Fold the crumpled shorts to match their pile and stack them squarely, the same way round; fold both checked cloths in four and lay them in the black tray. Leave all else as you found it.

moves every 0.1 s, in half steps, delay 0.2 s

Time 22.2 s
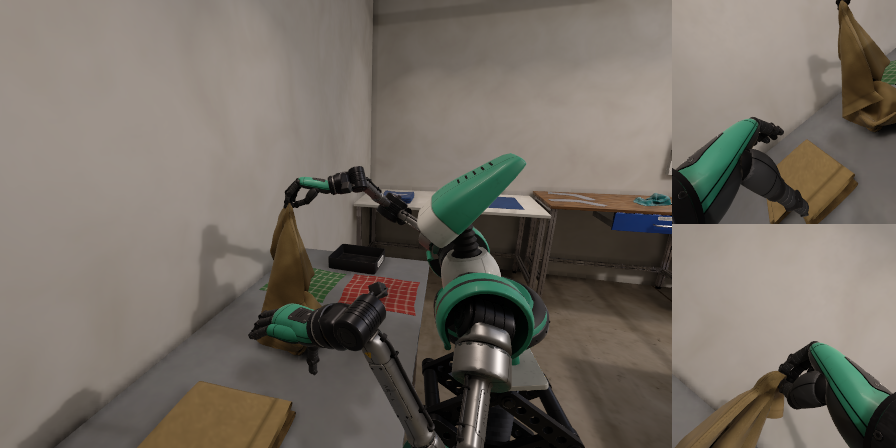C517 R459557502435576505424435506000t515550620i523560626m505552623r488552622l472554609e548576564 L470597385474591533578540451096t515512623i521394624m504394625r488393622l472396602e541635347

R483462496502500510500 L492492527526480494500
R483462496499500509500 L492494527524480495500
R483464496499500509500 L492496527524480495500
R483464494499500509500 L494496528524480495500
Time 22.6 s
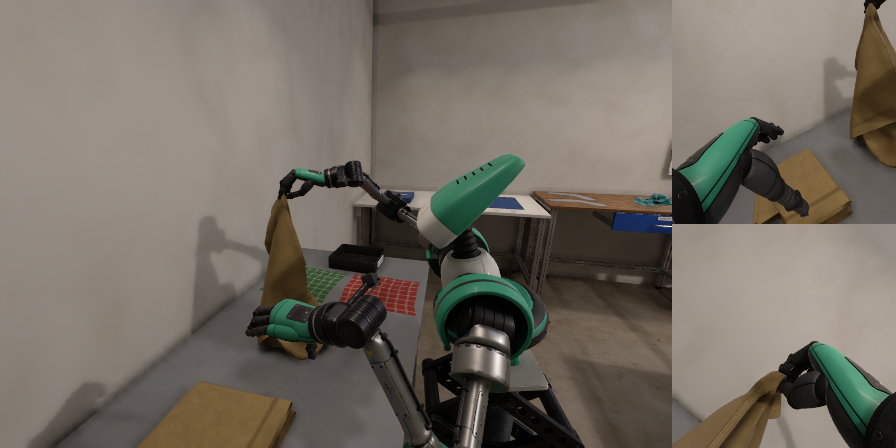C517 R455549501430572505429430505000t515550620i523560626m505552623r488552622l472554609e547573561 L468595390473585545585543470096t515512623i521394624m504394625r488393622l472396602e541638349

R483464494500500511500 L495494530526480494500
R483462496500500511500 L493494531526480494500
R483464496501500508500 L492496529524480495500
R483464496501500508500 L495496530524480495500
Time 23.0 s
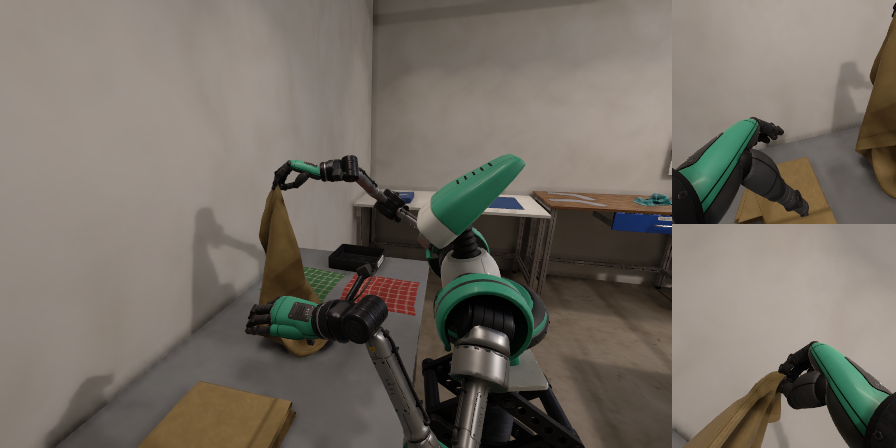C517 R451542500426567505433426505000t515550620i523560626m505552623r488552622l472554609e544571558 L466594397469578555590543490096t515512623i521394624m504394625r488393622l472396602e541642351

R483464496499500509500e496484484 L495496530526480494500
R483464496500500511500 L494496533526480494500
R484464498500500511500 L495496535524480495500
R483468496500500511500t504521489 L496498534523480493500
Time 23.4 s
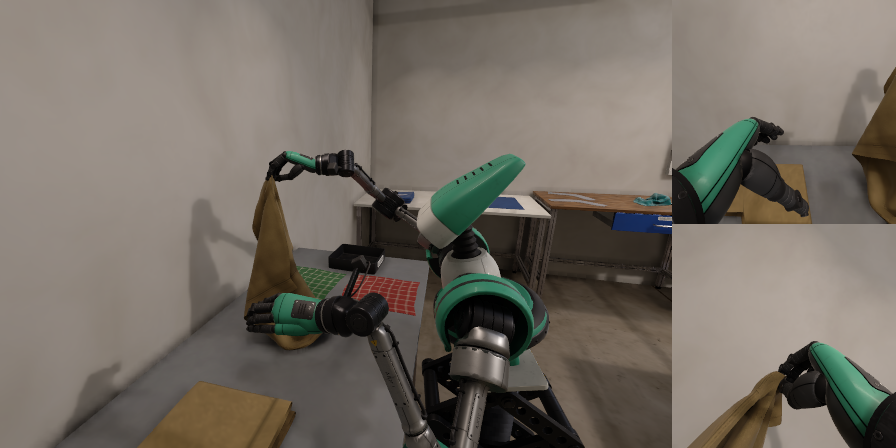C517 R447535499423563505437422505000t515550620i523560626m505552623r488552622l472554609e543569555 L464593403464569563591539510096t515512623i521394624m504394625r488393622l472396602e541644353

R481466497500500511500 L496496534523480493500
R481466497502500510500 L495496535526480494500
R483464496502500510500 L495496536526480494500
R485464495500500511500 L498496538524480495500
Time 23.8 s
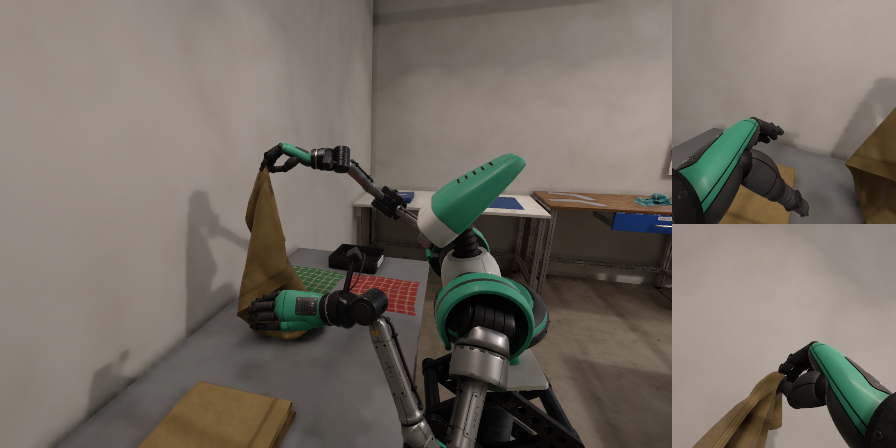C517 R443528498418558506443418504000t515550620i523560626m505552623r488552622l472554609e541567551 L463593410458560568590532529096t515512623i521394624m504394625r488393622l472396602e540645355

R485466495500500511500i497479491 L499496539524480495500
R484468498500500511500 L497498540526480494500
R482468499500500511500 L497498540526480494500
R481466497500500511500 L498496542524480495500
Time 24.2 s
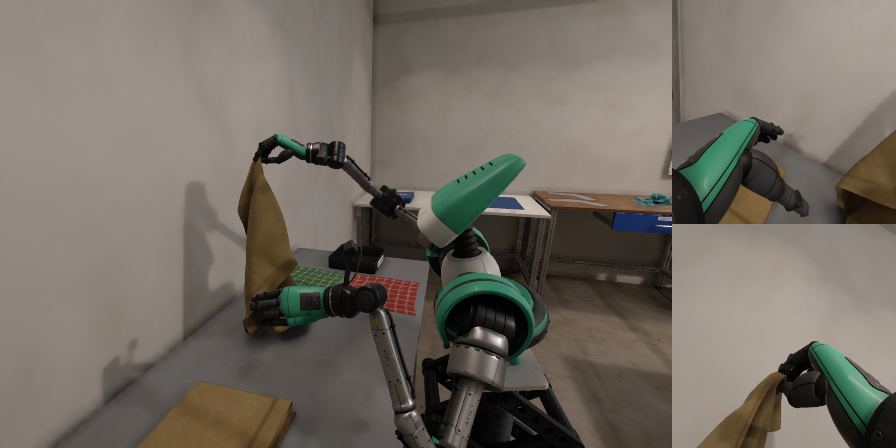C517 R439521497415552506448415504000t515550620i523560626m505553623r488552622l472554609e540566547 L462592417450550571586522546096t515512623i521394624m504394625r488393622l472396602e536646358

R483466496500500511500 L498498542523480493500e462490524
R484468498500500511500 L499498541523482493500e462490528
R487474499501500508500 L499498535519484494500e466496529
R490480497500500506500 L500498526516488496500e474498526
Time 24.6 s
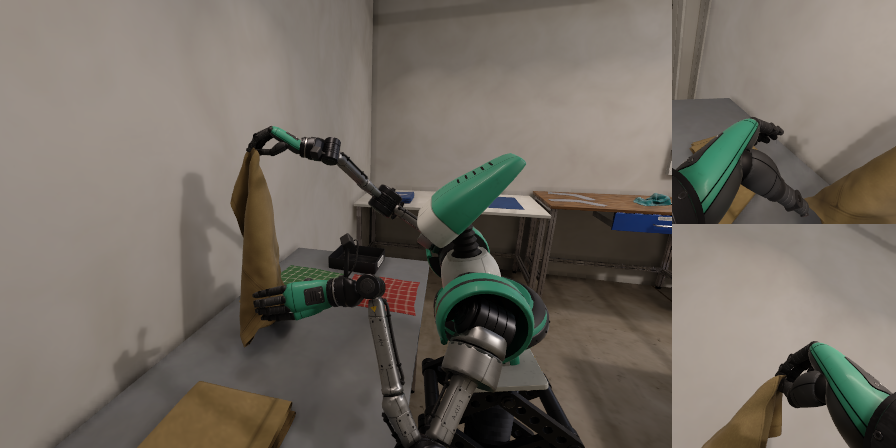C517 R435515497411546506454411503000t515550620i523560626m505553623r488552622l472554609e538564543 L460591426441540570579509560096t515512623i521394624m504394625r488393622l472396602e530645363

L499498513
L501498504
hold
hold
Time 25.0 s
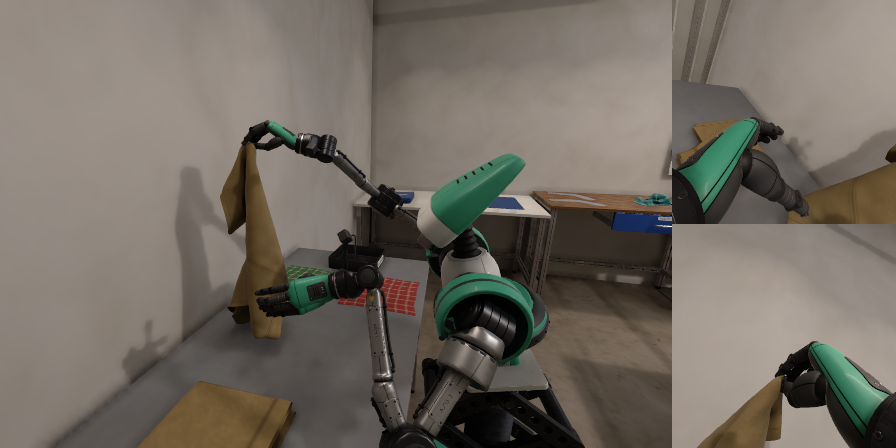C517 R433511496410542506458409503000t515550620i523560626m505553623r488552622l472554609e537564540 L460591431436535569573500568096t515512623i521394624m504394625r488393622l472396602e524644368

hold
hold
hold
hold
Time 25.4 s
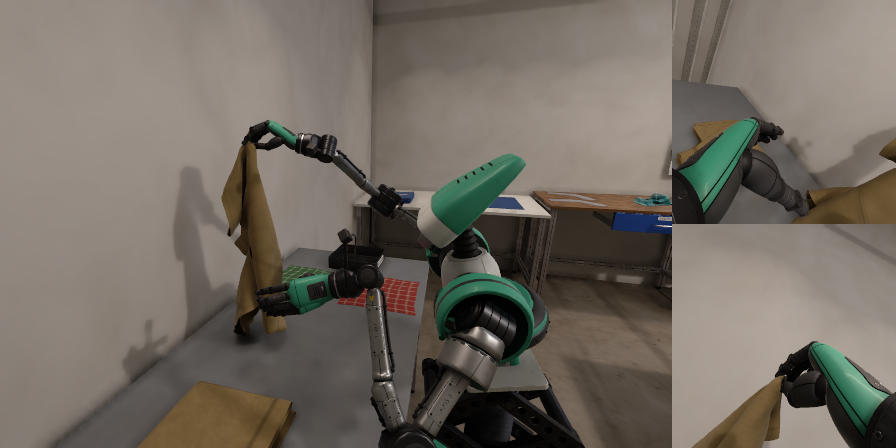C517 R433511496410542506458409503000t515550620i523560626m505553623r488552622l472554609e537564540 L460591431437535569574500568096t515512623i521394624m504394625r488393622l472396602e524644368

hold
hold
hold
hold
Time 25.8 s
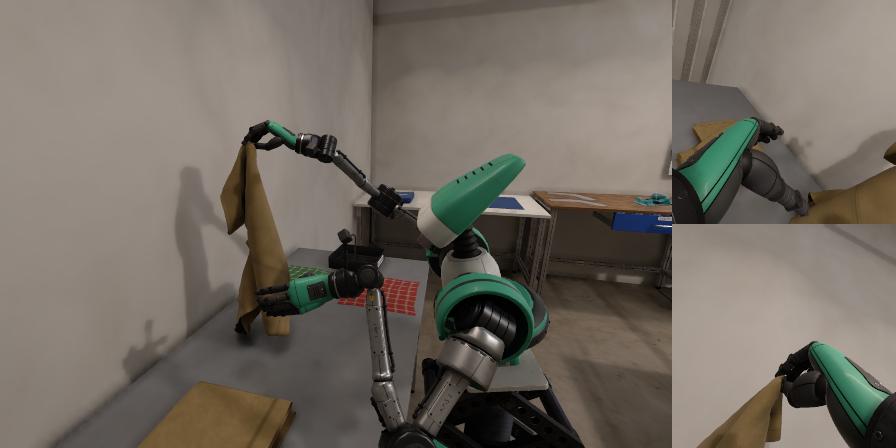C517 R433511496410542506458409503000t515550620i523560626m505553623r488552622l472554609e537564540 L460591431437535569574500568096t515512623i521394624m504394625r488393622l472396602e524644368

hold
hold
hold
hold
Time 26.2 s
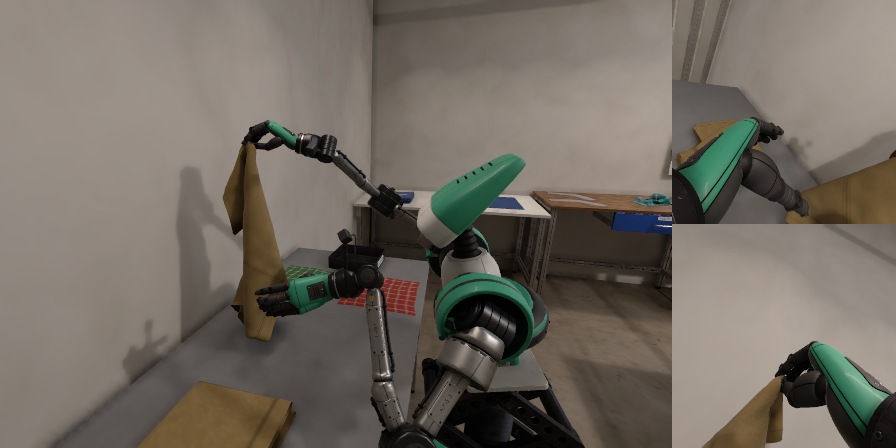C517 R433511496410542506458409503000t515550620i523560626m505553623r488552622l472554609e537564540 L460591431437535569574500568096t515512623i521394624m504394625r488393622l472396602e524644368

hold
hold
hold
hold
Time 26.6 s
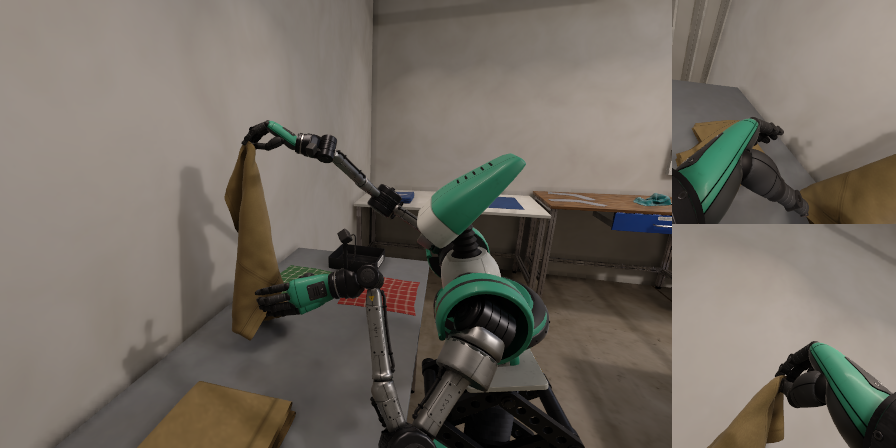C517 R433511496410542506458409503000t515550620i523560626m505553623r488552622l472554609e537564540 L460591431437535569574500568096t515512623i521394624m504394625r488393622l472396602e524644368

hold
hold
hold
hold
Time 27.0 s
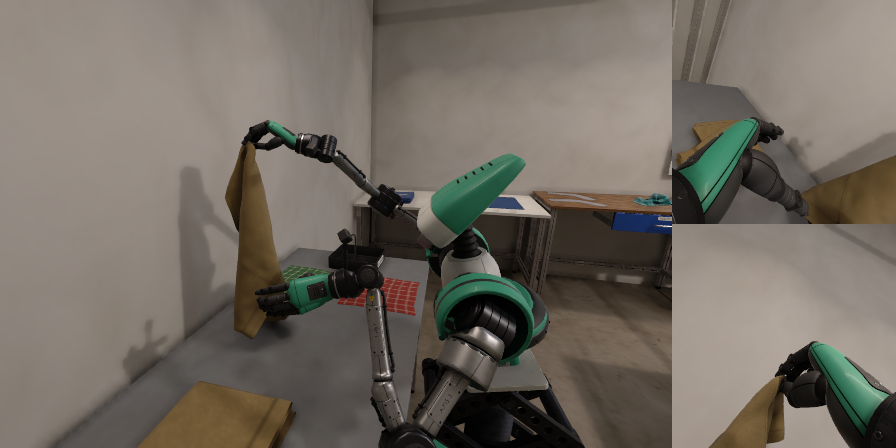C517 R433511496410542506458409503000t515550620i523560626m505553623r488552622l472554609e537564540 L460591431437535569574500568096t515512623i521394624m504394625r488393622l472396602e524644368

hold
hold
hold
hold
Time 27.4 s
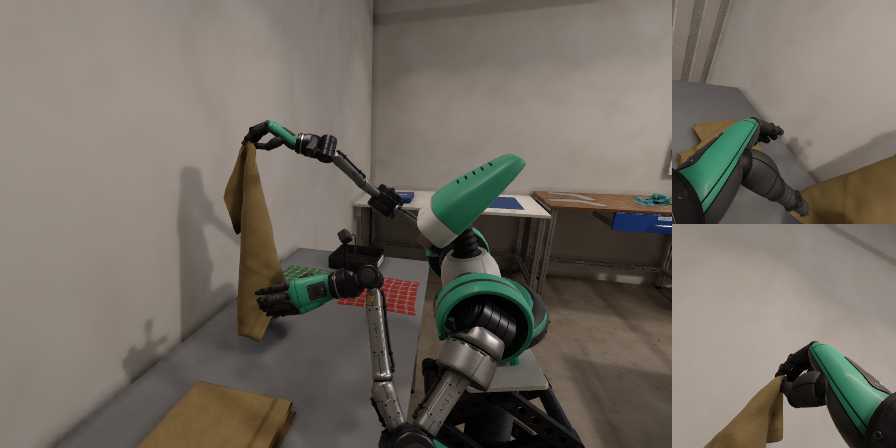C517 R433511496410542506458409503000t515550620i523560626m505553623r488552622l472554609e537564540 L460591431437535569574500568096t515512623i521394624m504394625r488393622l472396602e524644368

hold
hold
hold
hold
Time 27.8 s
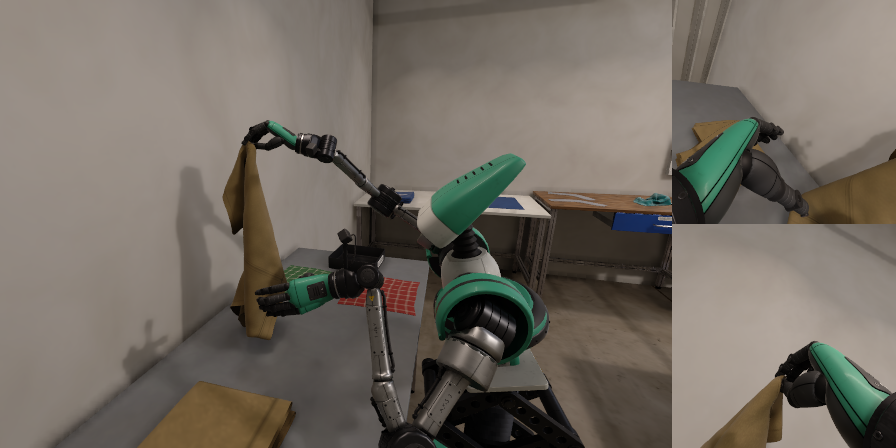C517 R433511496410542506458409503000t515550620i523560626m505553623r488552622l472554609e537564540 L460591431437535569574500568096t515512623i521394624m504394625r488393622l472396602e524644368

hold
hold
hold
hold
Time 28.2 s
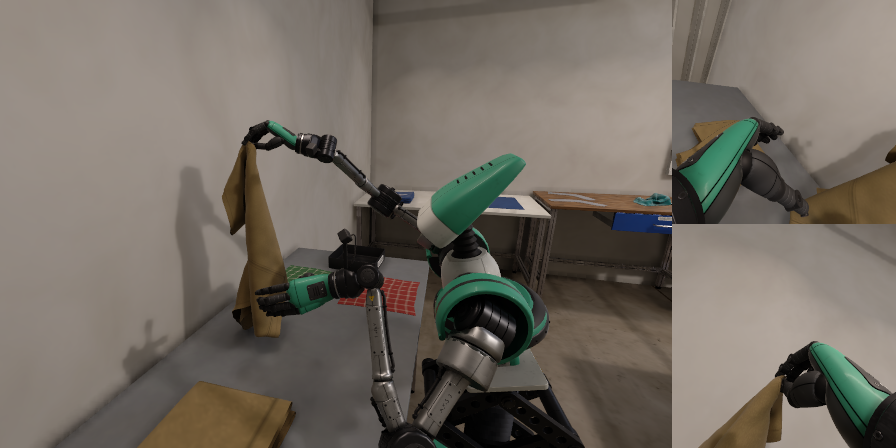C517 R433511496410542506458409503000t515550620i523560626m505553623r488552622l472554609e537564540 L460591431437535569574500568096t515512623i521394624m504394625r488393622l472396602e524644368

hold
hold
hold
hold
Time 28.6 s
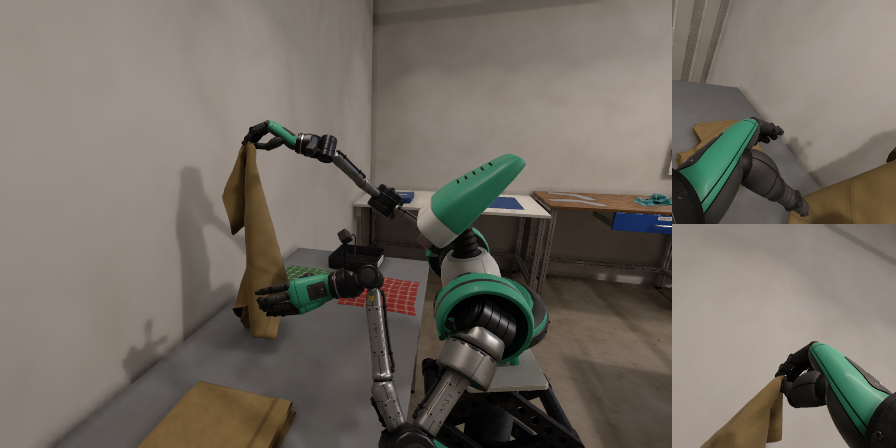C517 R433511496410542506458409503000t515550620i523560626m505553623r488552622l472554609e537564540 L460591431437535569574500568096t515512623i521394624m504394625r488393622l472396602e524644368

hold
hold
hold
hold
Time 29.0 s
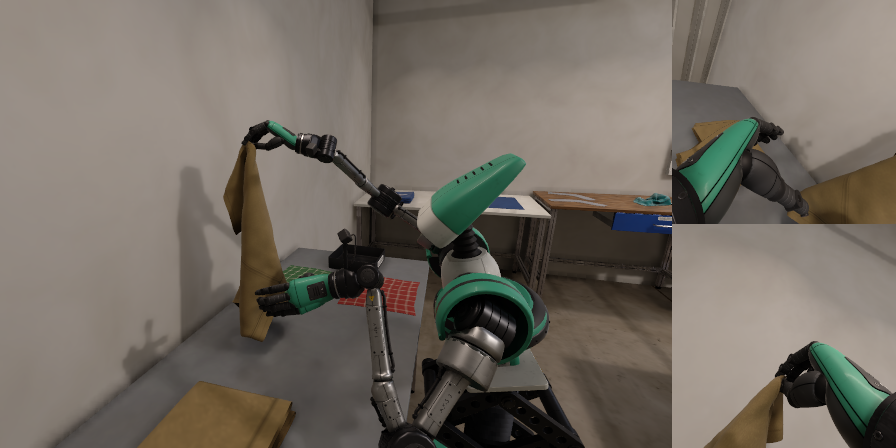C517 R433511496410542506458409503000t515550620i523560626m505553623r488552622l472554609e537564540 L460591431437535569574500568096t515512623i521394624m504394625r488393622l472396602e524644368

hold
hold
hold
hold
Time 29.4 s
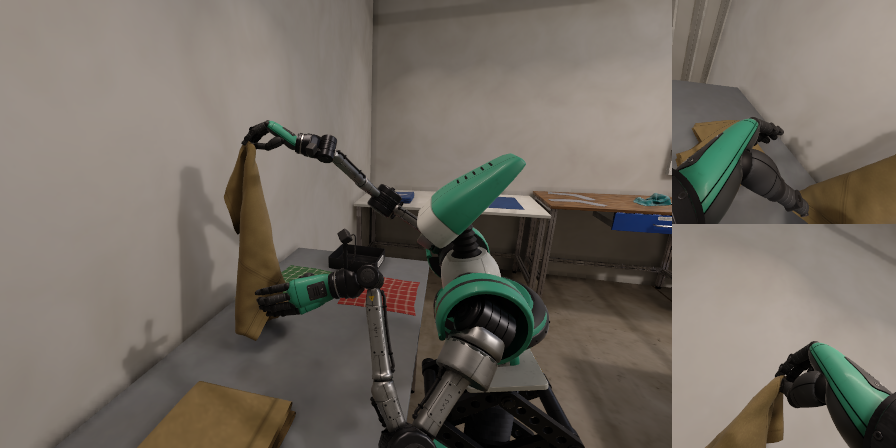C517 R433511496410542506458409503000t515550620i523560626m505553623r488552622l472554609e537564540 L460591431437535569574500568096t515512623i521394624m504394625r488393622l472396602e524644368

hold
hold
hold
hold
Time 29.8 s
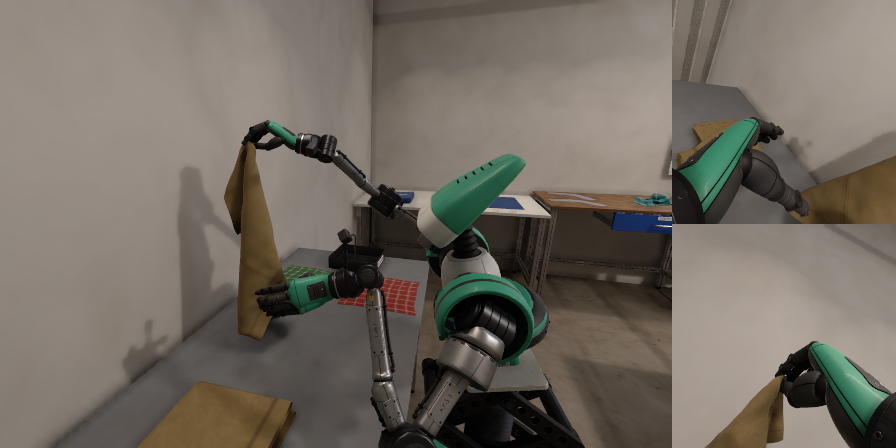C517 R433511496410542506458409503000t515550620i523560626m505553623r488552622l472554609e537564540 L460591431437535569574500568096t515512623i521394624m504394625r488393622l472396602e524644368

hold
hold
hold
hold
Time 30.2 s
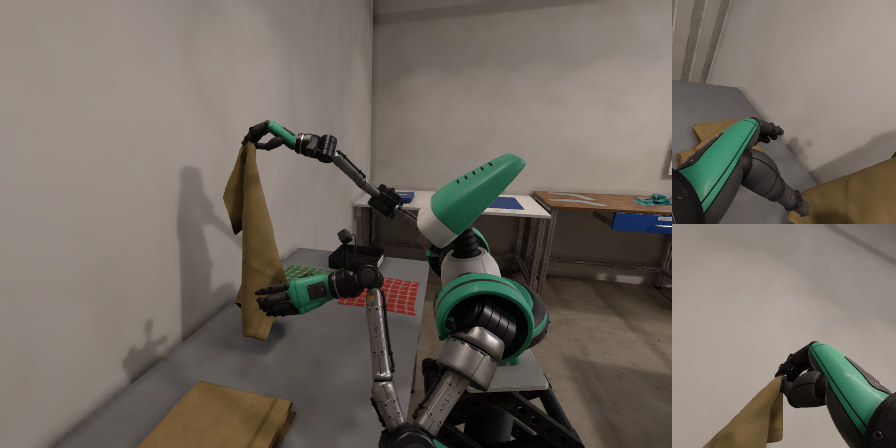C517 R433511496410542506458409503000t515550620i523560626m505553623r488552622l472554609e537564540 L460591431437535569574500568096t515512623i521394624m504394625r488393622l472396602e524644368

hold
hold
hold
hold
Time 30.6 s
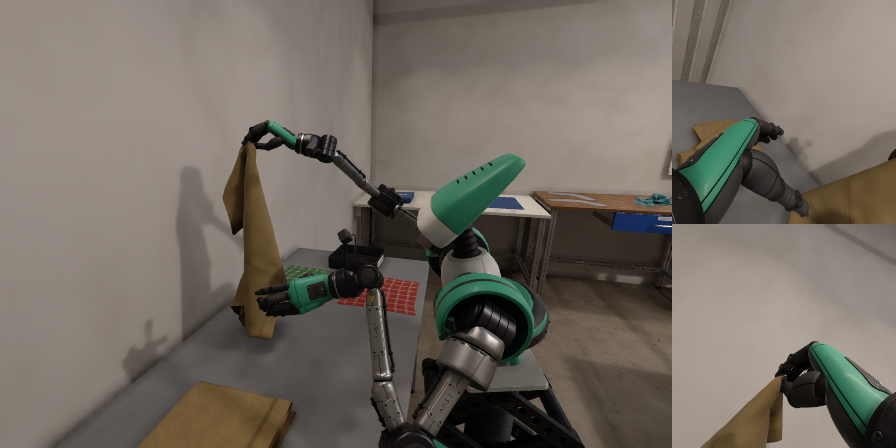C517 R433511496410542506458409503000t515550620i523560626m505553623r488552622l472554609e537564540 L460591431437535569574500568096t515512623i521394624m504394625r488393622l472396602e524644368

hold
hold
hold
hold
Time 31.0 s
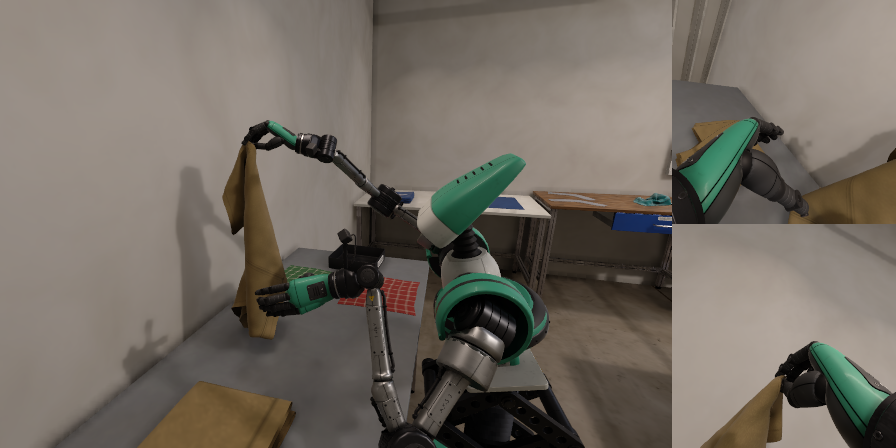C517 R433511496410542506458409503000t515550620i523560626m505553623r488552622l472554609e537564540 L460591431437535569574500568096t515512623i521394624m504394625r488393622l472396602e524644368

hold
hold
hold
hold
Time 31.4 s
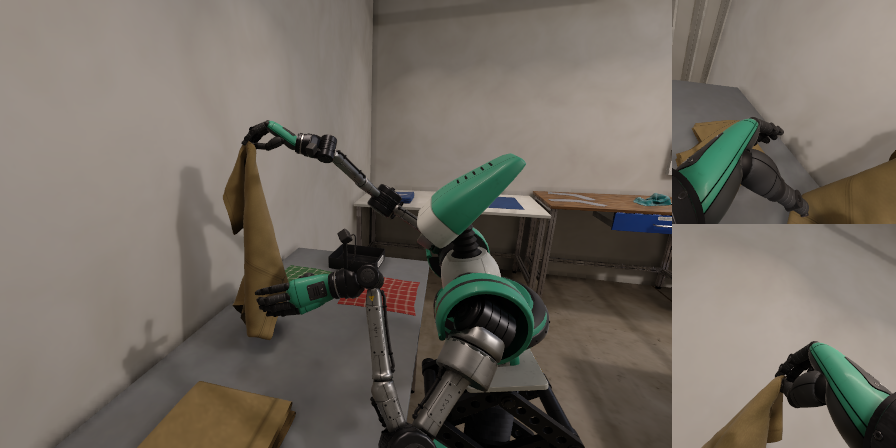C517 R433511496410542506458409503000t515550620i523560626m505553623r488552622l472554609e537564540 L460591431437535569574500568096t515512623i521394624m504394625r488393622l472396602e524644368

hold
hold
hold
hold
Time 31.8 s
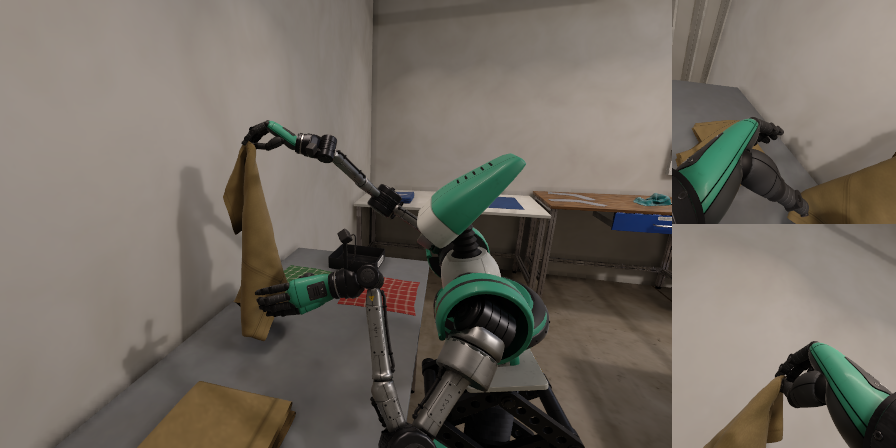C517 R433511496410542506458409503000t515550620i523560626m505553623r488552622l472554609e537564540 L460591431437535569574500568096t515512623i521394624m504394625r488393622l472396602e524644368

hold
hold
hold
hold
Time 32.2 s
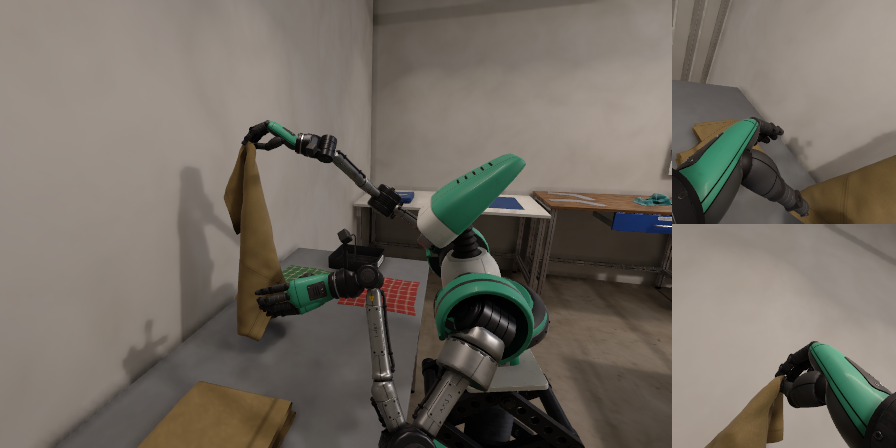C517 R433511496410542506458409503000t515550620i523560626m505553623r488552622l472554609e537564540 L460591431437535569574500568096t515512623i521394624m504394625r488393622l472396602e524644368

R503498497500496500500
R503498492500492500500
R506500489500486500500e504500511
R507500484500482500500e505502513
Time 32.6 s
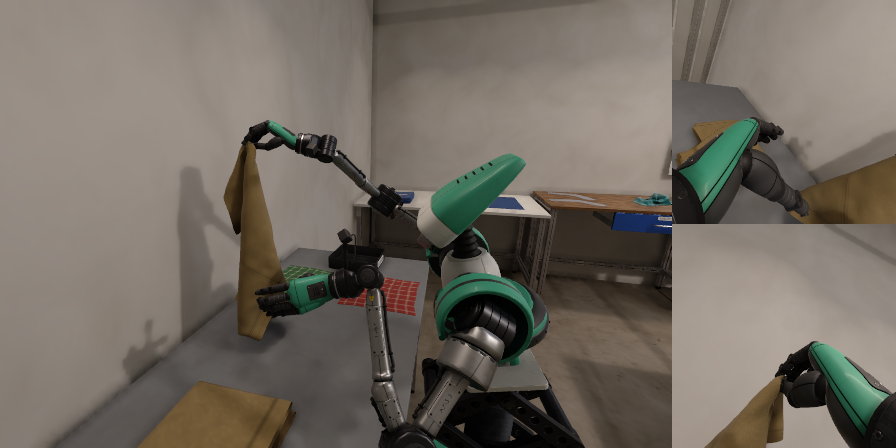C517 R433511496410542506458409503000t515550620i523560626m505553623r488552622l472554609e537564541 L460591431437535569574500568096t515512623i521394624m504394625r488393622l472396602e524644368

R508500484500478500500e504506516
R508500482500478500500e500508511
R508502482500478500500e500508511
R508502482500478500500
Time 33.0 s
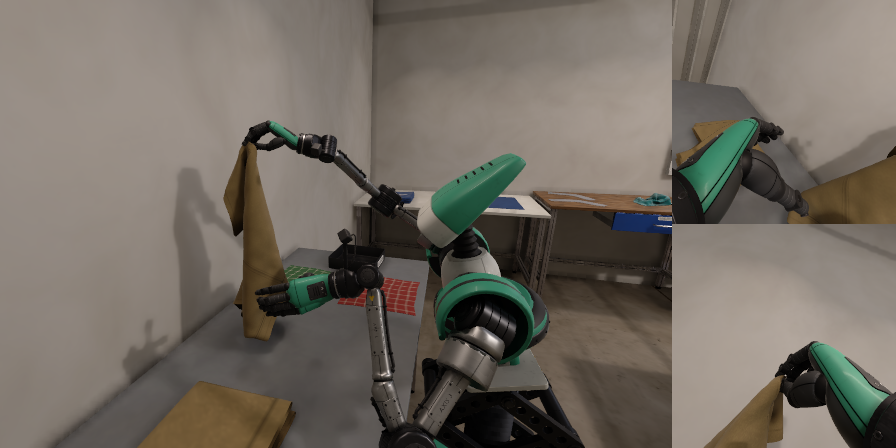C517 R434511493410542495458409498000t515550620i523560626m505553623r488552622l472554609e538564543 L460591431437535569574500568096t515512623i521394624m504394625r488393622l472396602e524644368

R508500482500478500500
R508500484500478500500
R508500482499478498500
R508500482499480498500
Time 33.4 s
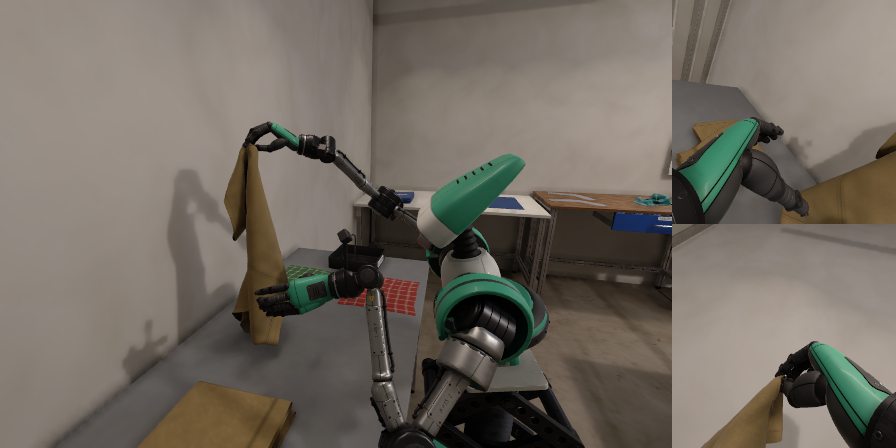C517 R435512489411543482458410491000t515550620i523560626m505553623r488552622l472554609e538566545 L460591431437535569574500568096t515512623i521394624m504394625r488393622l472396602e524644368

R508500482500480500500
R508502482500478500500
R506502483500478500500
R506500483499478498500
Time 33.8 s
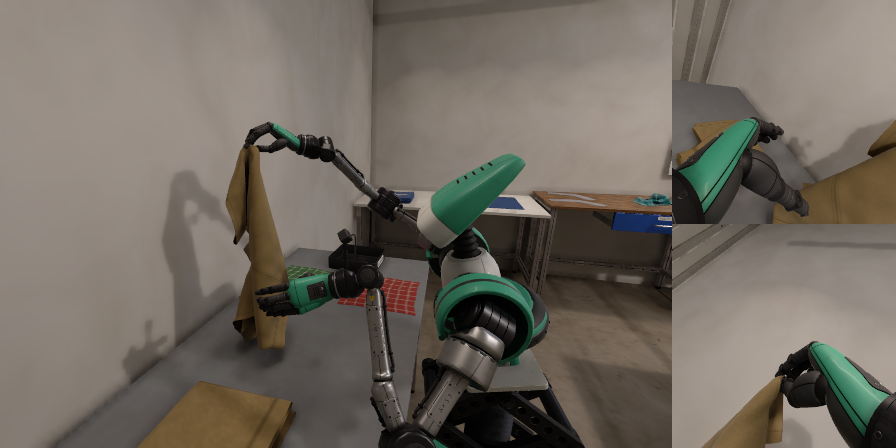C517 R437513484415544470459410485000t515550620i523560626m505553623r488552622l472554609e537567546 L460591431437535569574500568096t515512623i521394624m504394625r488393622l472396602e524644368

R506500483499478498500
R506502483500478500500
R508502482500480500500
R505502481500480500500
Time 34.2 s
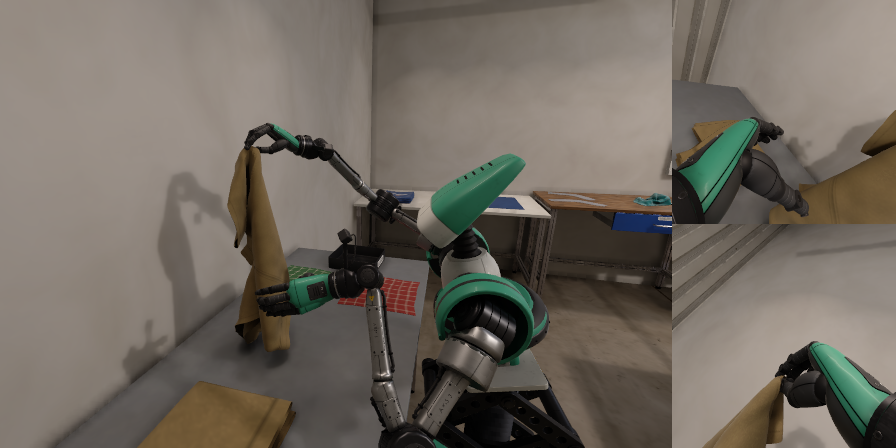C517 R438514480421545457461410478000t515550620i523560626m505553623r488552622l472554609e536569545 L460591431437535569574500568096t515512623i521394624m504394625r488393622l472396602e524644368

R505500481500478500500
R505502481501478497500
R506502483501478497500
R506502483500480500500
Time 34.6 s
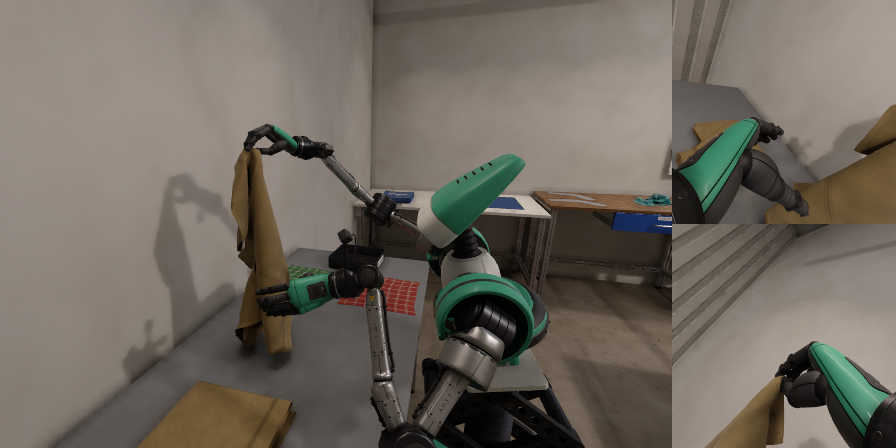C517 R439514476429545446465411473000t515550620i523560626m505553623r488552622l472554609e533572542 L460591431437535569574500568096t515512623i521394624m504394625r488393622l472396602e524644368

R506502483500480500500
R505502481500480500500
R506502478499478498500
R505502481499478498500
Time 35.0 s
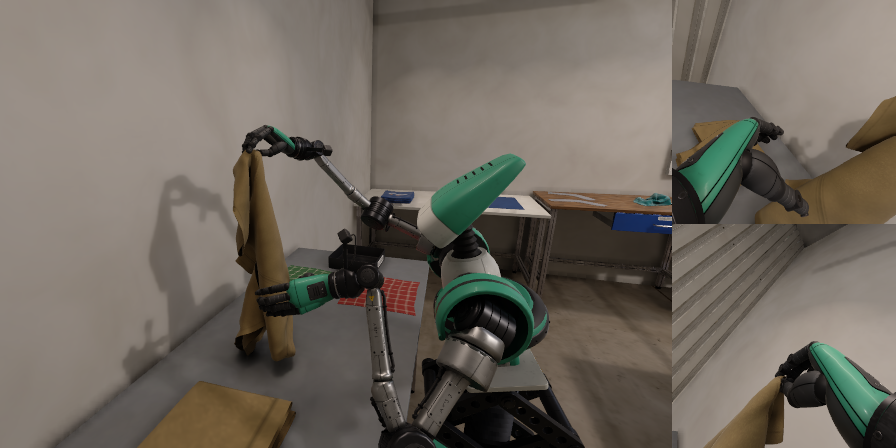C517 R440515472438546437468411467000t515550620i523560626m505553623r488552622l472554609e530574537 L460591431437535569574500568096t515512623i521394624m504394625r488393622l472396602e524644368

R505500485500482500500
R504498490500488500500
R502498495
hold
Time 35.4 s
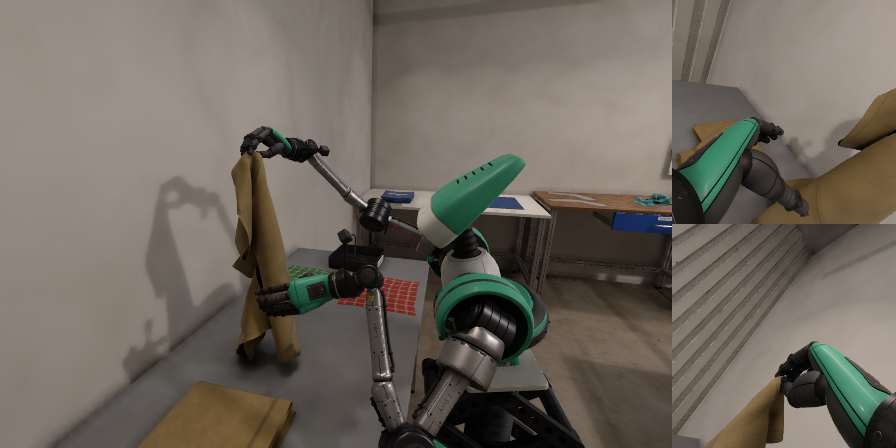C517 R441516468448546428473411463000t515550620i523560626m505553623r488552622l472554609e528574530 L460591431437535569574500568096t515512623i521394624m504394625r488393622l472396602e524644368

hold
hold
hold
hold
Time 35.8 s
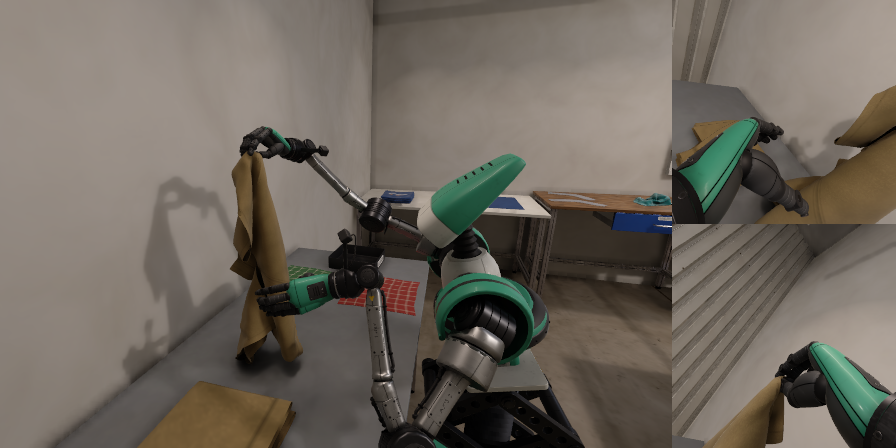C517 R441516467450546427474411462000t515550620i523560626m505553623r488552622l472554609e528573529 L460591431437535569574500568096t515512623i521394624m504394625r488393622l472396602e524644368

hold
hold
hold
hold
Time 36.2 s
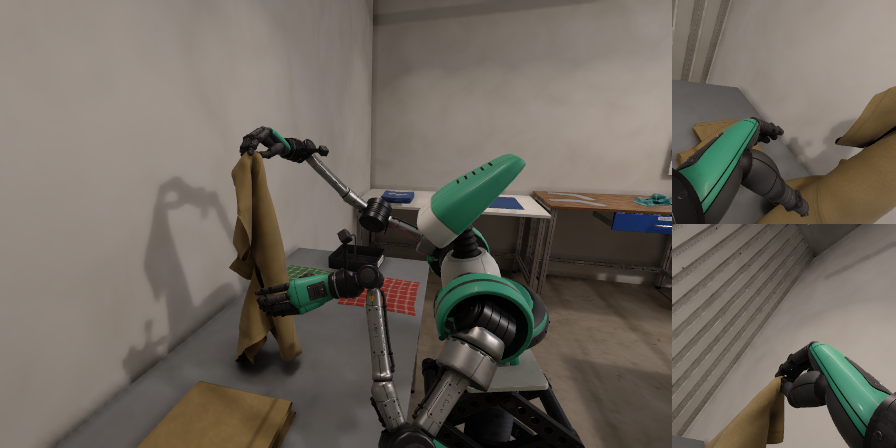C517 R441516467449546427474411462000t515550620i523560626m505553623r488552622l472554609e528573529 L460591431437535569574500568096t515512623i521394624m504394625r488393622l472396602e524644368

hold
hold
hold
hold
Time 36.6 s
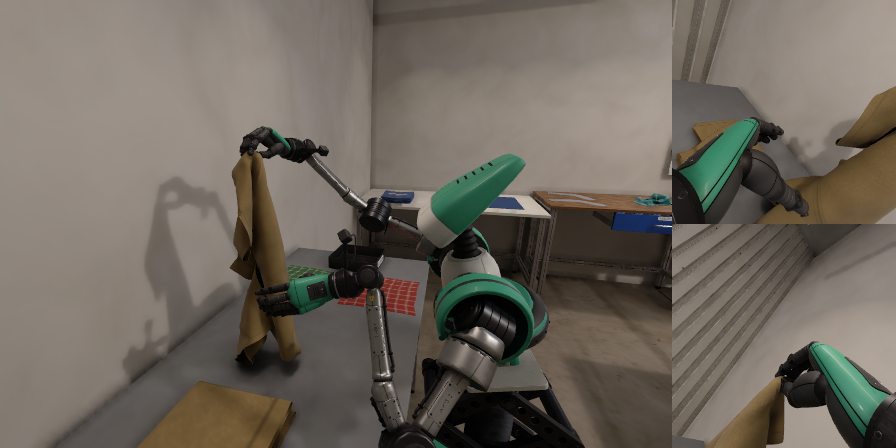C517 R441516467449546427474411462000t515550620i523560626m505553623r488552622l472554609e528573529 L460591431437535569574500568096t515512623i521394624m504394625r488393622l472396602e524644368

hold
hold
hold
hold
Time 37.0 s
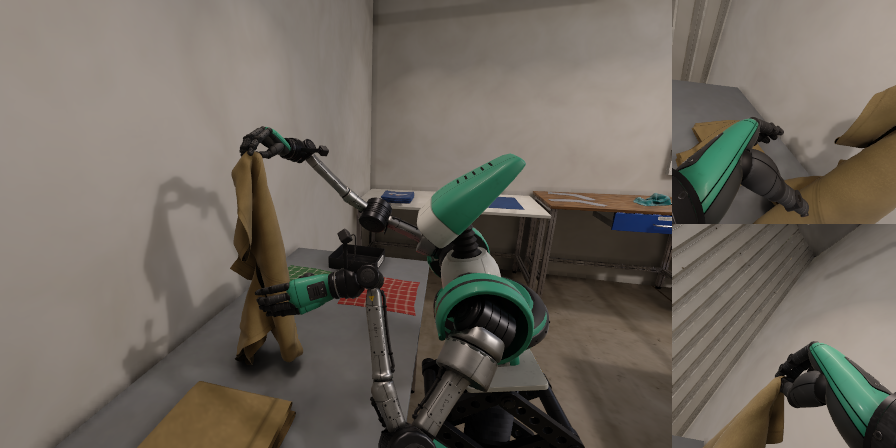C517 R441516467449546427474411462000t515550620i523560626m505553623r488552622l472554609e528573529 L460591431437535569574500568096t515512623i521394624m504394625r488393622l472396602e524644368

hold
hold
hold
hold
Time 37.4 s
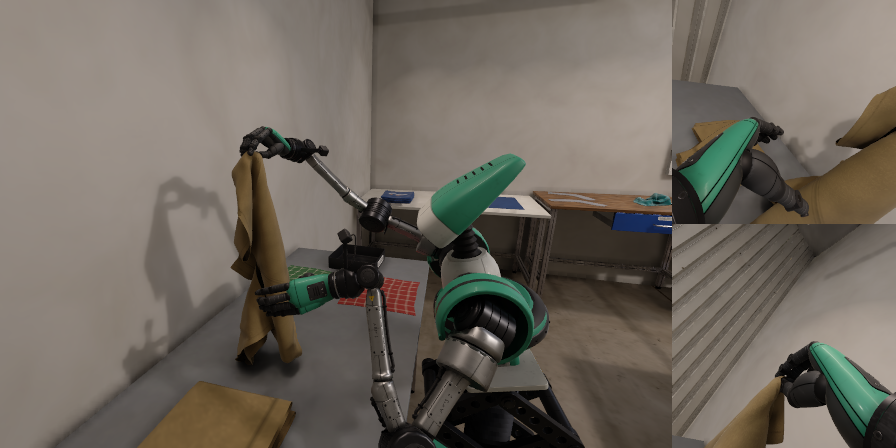C517 R441516467449546427474411462000t515550620i523560626m505553623r488552622l472554609e528573529 L460591431437535569574500568096t515512623i521394624m504394625r488393622l472396602e524644368

hold
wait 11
R503512503504500499500
R507528506507498495500
R508548514509498494500e500524539
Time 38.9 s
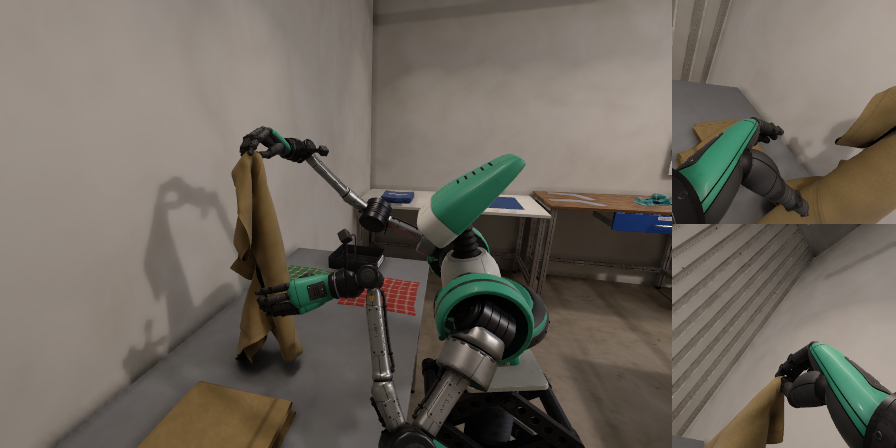C517 R441516467449546427474411462000t515550620i523560626m505553623r488552622l472554609e528573529 L460591431437535569574500568096t515512623i521394624m504394625r488393622l472396602e524644368

R510560520510498494500
R512568525511500491500
R515566526513500490500r500499500
R518564527513500490500
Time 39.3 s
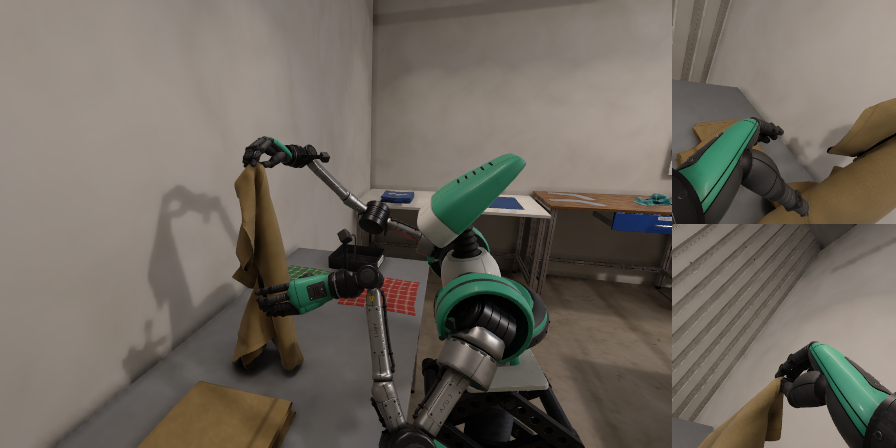C517 R443525469452552429471415457000t515550620i523560626m505553623r488552622l472554609e528578536 L460591431437535569574500568096t515512623i521394624m504394625r488393622l472396602e524644368

R521562530511502491500
R521560535511504491500
R522558539511504491500
R525556540511504491500e527522550
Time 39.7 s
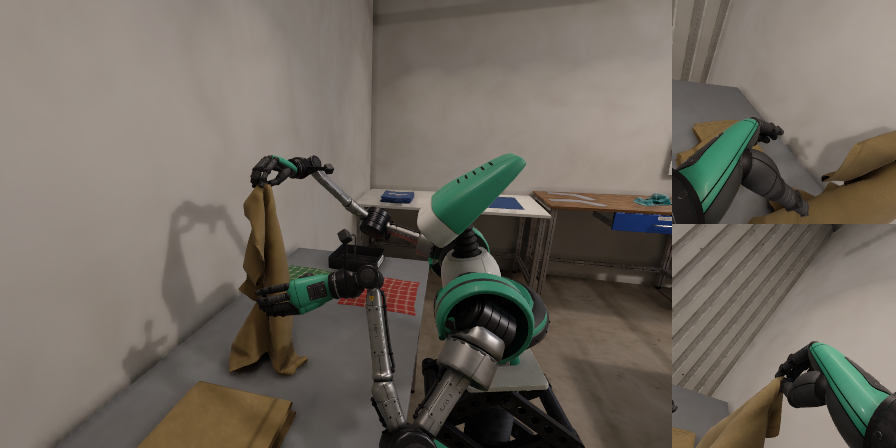C517 R446539475454561435465420450000t515550620i523560626m505553623r488551622l472554609e530586546 L460591431437535569574500568096t515512623i521394624m504394625r488393622l472396602e524644368

R527554541511502491500l500499500e531520550
R528552543511502491500
R529552544511504491500
R529550544511504491500
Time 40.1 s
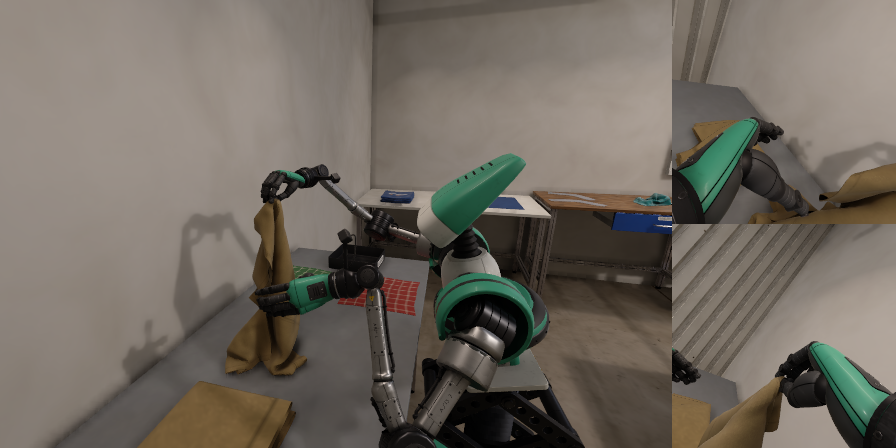C517 R450551483456568441459427446000t515550620i523560626m505553623r488551622l472554609e535591556 L460591431437535569574500568096t515512623i521394624m504394625r488393622l472396602e524644368

R529550544511504491500
R529548546510502492500
R529550546510504492500
R529548546511504491500
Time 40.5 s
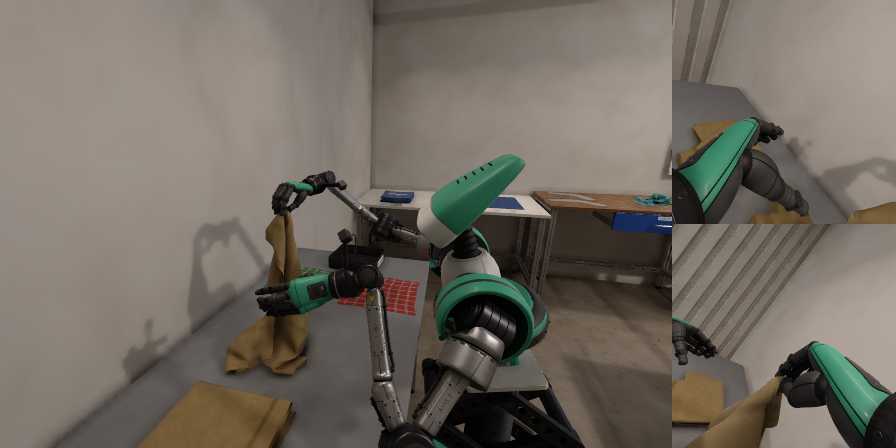C517 R456562493459575448453433442000t515550620i523560626m505553623r488551622l472553609e542595564 L460591431437535569574500568096t515512623i521394624m504394625r488393622l472396602e524644368

R529546546511504491500
R529548546511502491500e540508529
R529548546510502492500e544508530
R529550546510504492500
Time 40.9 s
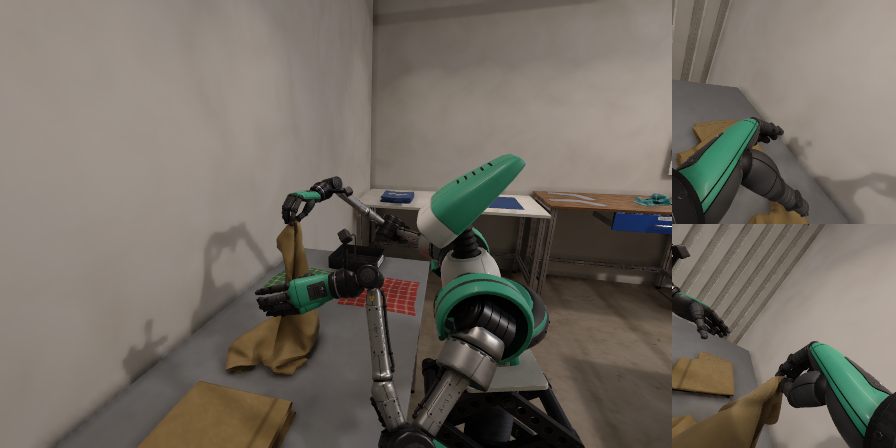C517 R461572502461580455448440439000t515550620i523560626m505553623r488551622l472553609e550599571 L460591431437535569574500568096t515512623i521394624m504394625r488393622l472396602e524644368

R529552546511504489500
R527552545511504489500
R526552543509504490500
R528552543510506492500
